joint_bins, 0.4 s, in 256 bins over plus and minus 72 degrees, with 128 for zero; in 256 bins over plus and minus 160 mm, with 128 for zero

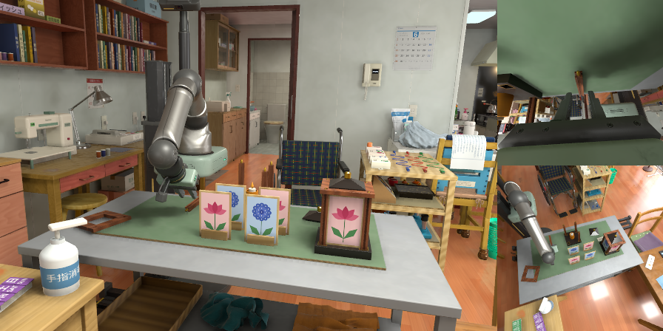R joints 71 64 -8 63 17 100 8, 209 -485 63, 0 73 -68, -100 0 0, 30. Torso joints 446. Base. Camera 660 -1552 395, -23 95 -20, 97 24 2

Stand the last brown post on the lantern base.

127 129 128 135 129 120 127 69 128 128 128 128
